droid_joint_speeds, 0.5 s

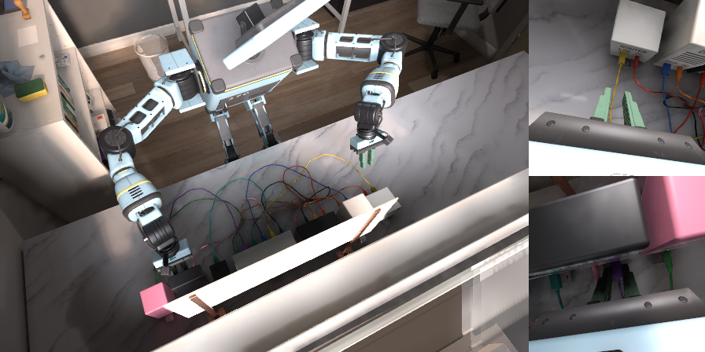R joints 134 57 -111 71 93 -56 14, 671 -484 42, 41 -1 -91, 0 -100 1, 19. L joints 140 53 -105 109 77 -70 59, 590 267 101, 42 0 -91, 0 -100 0, 22. Torso joints 289. Base. Camera 987 -332 1069, -45 21 -87, 42 91 0

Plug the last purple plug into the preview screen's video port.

[0.02, 0.05, 0.00, 0.08, -0.04, -0.01, 0.04, 1.00, 0.00, 0.01, 0.00, 0.01, 0.00, 0.00, 0.00, 0.80, 0.000, 0.000, 0.000, 0.000]
